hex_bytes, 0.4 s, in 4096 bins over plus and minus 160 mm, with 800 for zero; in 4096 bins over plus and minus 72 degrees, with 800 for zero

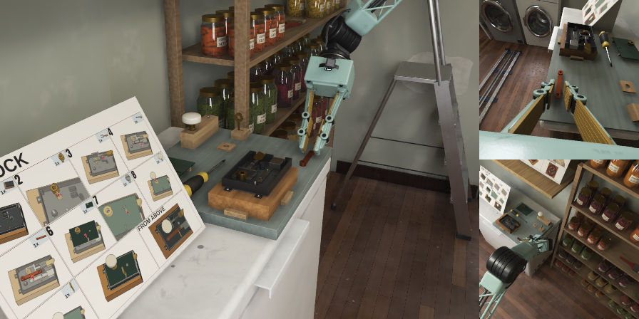R 189 503 1141, -29 69 -66, -92 0 40, 25. Camera 559, 0 43 90, 100 0 0

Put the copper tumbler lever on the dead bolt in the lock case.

7FA80181A80B7FB809FFD
